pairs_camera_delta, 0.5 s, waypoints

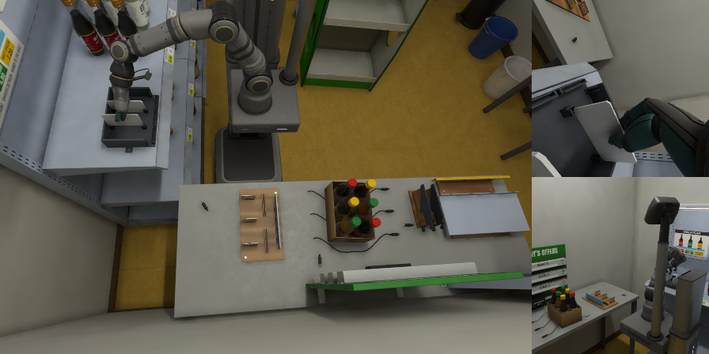R -495 -207 976, -47 40 79, 9 91 -40, 0, tips 12 33 105, 17 46 106, 3 46 105. Base. Camera 1098, 9 -35 -93

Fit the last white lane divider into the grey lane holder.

position x=-1 y=+8 z=+23 grip=-1 thumb thumb_x=+1 thumb_y=+4 thumb_z=-1 index index_x=+0 index_y=-2 index_z=-1 middle middle_x=+0 middle_y=-1 middle_z=-1 | base forward=+0 left=+0 turn_left=+0.0
